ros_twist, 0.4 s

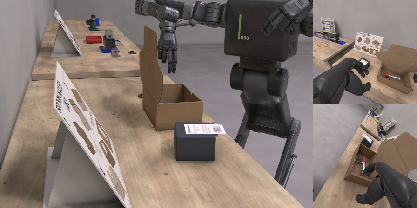R 400 -209 152, 0 0 -100, 83 56 0, 65, tips 15 6 124, 24 86 125, 7 87 125, -10 40 66, -22 39 59. L 457 190 341, 0 -63 -78, -100 0 0, 22, tips 15 -28 124, 24 -65 125, 6 -65 125, -10 -40 66, -22 -39 60. Base. Camera 1706 615 495, -79 -54 -31, -57 82 1

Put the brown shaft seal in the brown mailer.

right_twist: {linear: {x: -0.085, y: -0.218, z: -0.040}, angular: {x: 0.01, y: -0.01, z: 0.05}}
right_gripper: {position: 0.065}
right_thumb: {thumb_x: 0.000, thumb_y: 0.000, thumb_z: 0.000}
right_index: {index_x: 0.000, index_y: 0.000, index_z: 0.000}
right_middle: {middle_x: 0.000, middle_y: 0.000, middle_z: 0.000}
right_ring: {ring_x: 0.000, ring_y: 0.000, ring_z: 0.000}
right_little: {little_x: 0.000, little_y: 0.000, little_z: 0.000}
left_twist: {linear: {x: -0.003, y: -0.001, z: 0.001}, angular: {x: 0.00, y: 0.00, z: 0.00}}
left_gripper: {position: 0.022}
left_thumb: {thumb_x: 0.000, thumb_y: 0.000, thumb_z: 0.000}
left_index: {index_x: 0.000, index_y: 0.000, index_z: 0.000}
left_middle: {middle_x: 0.000, middle_y: 0.000, middle_z: 0.000}
left_ring: {ring_x: 0.000, ring_y: 0.000, ring_z: 0.000}
left_little: {little_x: 0.000, little_y: 0.000, little_z: 0.000}
cmd_vel: {linear: {x: 0.000, y: 0.000}, angular: {z: 0.000}}
